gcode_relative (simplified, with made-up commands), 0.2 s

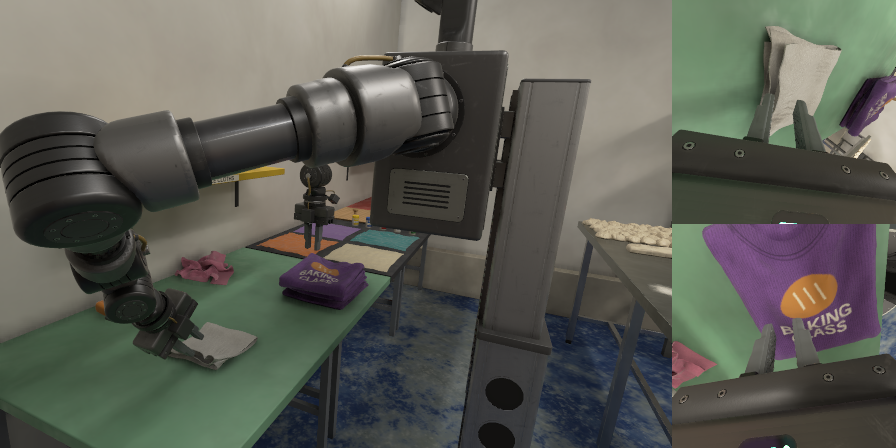R 416 -231 138, 0 0 -100, -99 12 0, 22. L 461 227 43, -1 -65 -76, -1 -76 65, 24. Base. Camera -41 779 467, 35 -91 -23, -93 -37 6

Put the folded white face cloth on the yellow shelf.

T2 G91 G1 X0.5 Y14.2 Z14.7 A4.8 B-0.1 C0.0 S24.3
